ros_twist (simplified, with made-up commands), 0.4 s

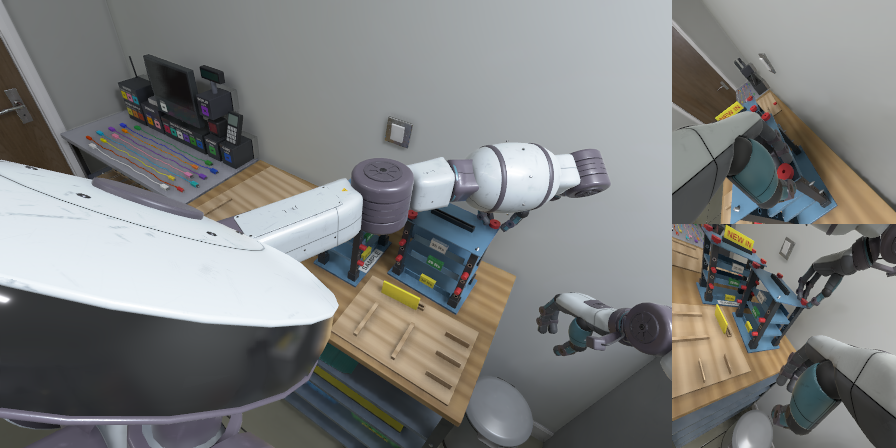R 732 -244 197, 1 0 -100, 67 74 1, 31, tips 22 32 153, 33 84 154, 9 83 154. L 905 11 269, 0 0 -100, 7 -100 0, 26, tips 22 -34 153, 33 -80 155, 9 -81 155. Base. Camera 68 -180 890, 54 51 -67, 72 -69 5

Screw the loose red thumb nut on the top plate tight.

right_twist: {linear: {x: 0.000, y: 0.000, z: 0.000}, angular: {x: 0.00, y: 0.00, z: 0.00}}
right_gripper: {position: 0.031}
right_thumb: {thumb_x: 0.000, thumb_y: 0.000, thumb_z: 0.000}
right_index: {index_x: 0.000, index_y: 0.000, index_z: 0.000}
right_middle: {middle_x: 0.000, middle_y: 0.000, middle_z: 0.000}
left_twist: {linear: {x: 0.000, y: 0.000, z: -0.003}, angular: {x: 0.00, y: 0.00, z: 0.00}}
left_gripper: {position: 0.020}
left_thumb: {thumb_x: 0.000, thumb_y: 0.001, thumb_z: 0.000}
left_index: {index_x: 0.000, index_y: 0.010, index_z: 0.002}
left_middle: {middle_x: 0.000, middle_y: 0.001, middle_z: 0.001}
cmd_vel: {linear: {x: 0.000, y: 0.000}, angular: {z: 0.000}}
